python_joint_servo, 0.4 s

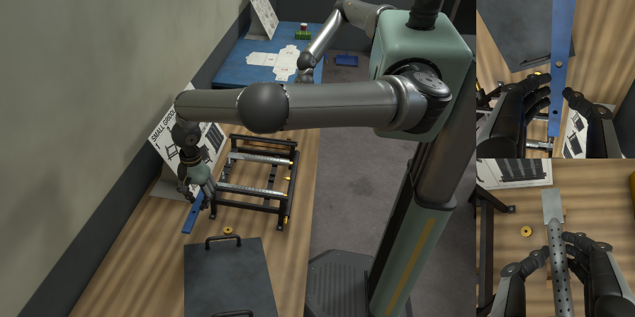R joints 84 71 -123 129 -32 -46 -146, 450 -300 103, 50 0 -87, 1 -100 1, 19, tips 0 -16 143, 23 18 146, 0 21 147, -23 13 146. L joints 103 34 -123 83 -68 16 -42, 578 270 179, -7 0 -100, 100 -1 -7, 17, tips 0 20 144, 23 -15 146, 0 -15 146, -23 -14 146. Torso joints 812. Base. Camera 286 985 933, 18 -76 -62, -97 -23 -1
right.servo_j([1.458, 1.231, -2.151, 2.244, -0.552, -0.807, -2.540])
right.gripper.move(0.019)
right.move_thumb(0.000, -0.016, 0.143)
right.move_index(0.023, 0.018, 0.146)
right.move_middle(0.000, 0.021, 0.147)
right.move_ring(-0.023, 0.013, 0.146)
left.servo_j([1.790, 0.600, -2.146, 1.456, -1.190, 0.277, -0.737])
left.gripper.move(0.017)
left.move_thumb(0.000, 0.020, 0.144)
left.move_index(0.023, -0.015, 0.146)
left.move_middle(0.000, -0.015, 0.146)
left.move_ring(-0.023, -0.014, 0.146)
torso.move(0.812)
base.move(0.000, 0.000, 0.000)

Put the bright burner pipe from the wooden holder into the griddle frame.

right.servo_j([1.623, 1.077, -2.032, 2.370, -1.032, -0.763, -2.028])
right.gripper.move(0.004)
right.move_thumb(0.000, 0.020, 0.119)
right.move_index(0.023, -0.006, 0.135)
right.move_middle(0.000, -0.007, 0.135)
right.move_ring(-0.023, -0.006, 0.137)
left.servo_j([1.792, 0.600, -2.146, 1.454, -1.192, 0.280, -0.739])
left.gripper.move(0.003)
left.move_thumb(0.000, -0.018, 0.123)
left.move_index(0.023, 0.011, 0.132)
left.move_middle(0.000, 0.002, 0.139)
left.move_ring(-0.023, 0.012, 0.133)
